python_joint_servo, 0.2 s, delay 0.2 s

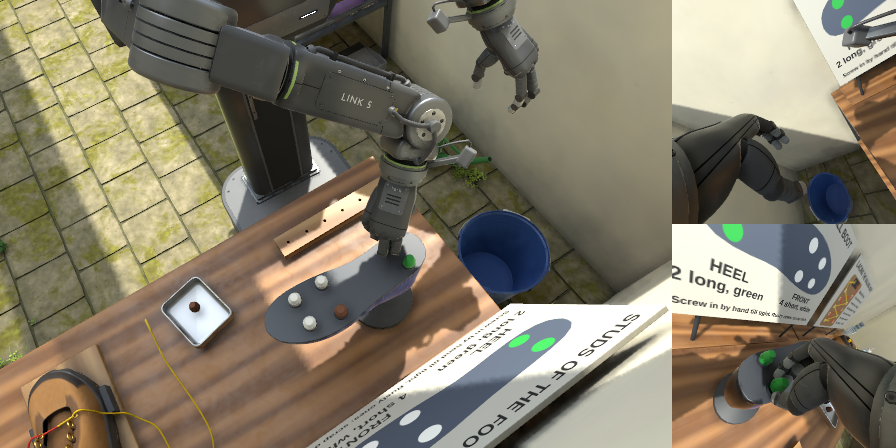R joints 120 1 -130 90 94 -79 131, 540 -36 197, 0 0 -100, 62 -78 0, 12, tips 9 26 104, 20 52 105, 4 50 105, -8 34 49, -18 34 44. L joints 139 53 -127 133 75 -76 96, 449 208 286, 1 -1 -100, -95 -32 0, 53, tips 13 -7 104, 20 -72 106, 5 -72 105, -8 -34 55, -18 -33 50. Torso joints 701. Base. Camera 762 -245 864, -39 20 -90, 52 86 -4
right.servo_j([2.092, 0.023, -2.261, 1.572, 1.632, -1.371, 2.292])
right.gripper.move(0.012)
right.move_thumb(0.009, 0.026, 0.104)
right.move_index(0.020, 0.052, 0.105)
right.move_middle(0.004, 0.050, 0.105)
right.move_ring(-0.008, 0.034, 0.049)
right.move_little(-0.018, 0.034, 0.044)
left.servo_j([2.427, 0.923, -2.218, 2.321, 1.314, -1.330, 1.680])
left.gripper.move(0.053)
left.move_thumb(0.013, -0.007, 0.104)
left.move_index(0.020, -0.072, 0.106)
left.move_middle(0.005, -0.072, 0.105)
left.move_ring(-0.008, -0.034, 0.055)
left.move_little(-0.018, -0.033, 0.050)
torso.move(0.701)
base.move(0.000, 0.000, 0.000)

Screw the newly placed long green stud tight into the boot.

right.servo_j([2.124, 0.242, -2.248, 1.829, 1.283, -1.042, 1.868])
right.gripper.move(0.017)
right.move_thumb(0.011, 0.024, 0.103)
right.move_index(0.020, 0.055, 0.105)
right.move_middle(0.004, 0.052, 0.104)
right.move_ring(-0.008, 0.034, 0.050)
right.move_little(-0.018, 0.034, 0.045)
left.servo_j([2.428, 0.922, -2.216, 2.320, 1.317, -1.330, 1.680])
left.move_ring(-0.008, -0.035, 0.055)
left.move_little(-0.018, -0.032, 0.049)
